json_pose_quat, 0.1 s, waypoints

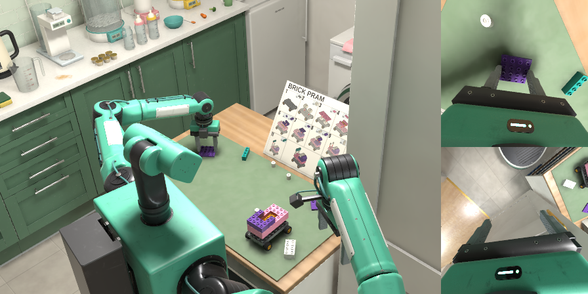R 364 -291 352, 0 0 -100, 30 96 0, 110. L 546 613 33, 0 -1 -100, 74 -67 0, 56. Base. Camera -309 -966 1314, 41 70 -58, 83 -55 -8
{"right": {"position": [0.364, -0.291, 0.352], "rotation": [0.000, -0.150, -0.989, 0.000], "gripper": 0.110}, "left": {"position": [0.546, 0.613, 0.033], "rotation": [0.001, 0.914, 0.405, -0.003], "gripper": 0.056}, "base": [0.000, 0.000, 0.000]}

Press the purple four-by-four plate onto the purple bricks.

{"right": {"position": [0.365, -0.292, 0.352], "rotation": [0.001, -0.150, -0.989, -0.001]}, "left": {"position": [0.532, 0.575, 0.068], "rotation": [-0.002, 0.914, 0.405, -0.005], "gripper": 0.047}}
